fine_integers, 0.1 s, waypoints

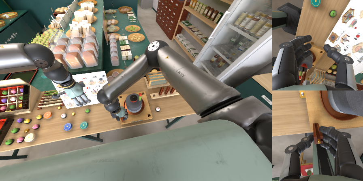R 351 54 135, 1 -9 -100, 1 -100 9, 17, tips 0 -18 145, 23 13 145, 0 17 147, -23 13 145. L 446 252 307, -1 -1 -100, 94 34 -1, 31, tips 0 25 145, 23 -24 146, 0 -24 146, -23 -23 146. Base. Camera 125 -11 804, 54 -11 -83, -19 -98 0
35073,5425,13479,30489,121,132,1728,0,-1750,14474,2303,1293,14531,0,1748,14688,-2303,1318,14530,44640,25171,30709,-17989,-25711,154,3112,0,2502,14489,2303,-2356,14641,0,-2380,14640,-2303,-2339,14633,0,0,0

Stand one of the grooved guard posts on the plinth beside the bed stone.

35029,5493,13508,30490,121,130,2149,0,-2048,14495,2303,1443,14531,0,1973,14714,-2303,1468,14530,44664,25202,30689,-17985,-25707,145,3244,0,2517,14485,2303,-2367,14635,0,-2483,14732,-2303,-2277,14660,-36,-18,-3
